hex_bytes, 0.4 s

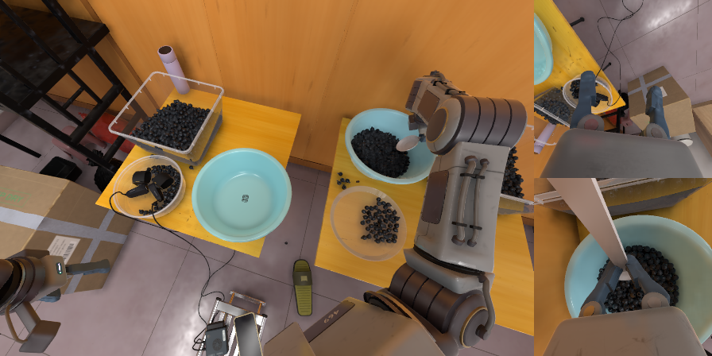R 501 520 380, 49 87 -8, -16 0 -99, 2. L -340 400 -22, 0 100 0, -85 0 -52, 72. Base. Head -32 66. Camera 665, 0 91 41, 100 0 0

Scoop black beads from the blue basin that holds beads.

6C57FF9128017587F6FE3800800800800800800000800800800800800
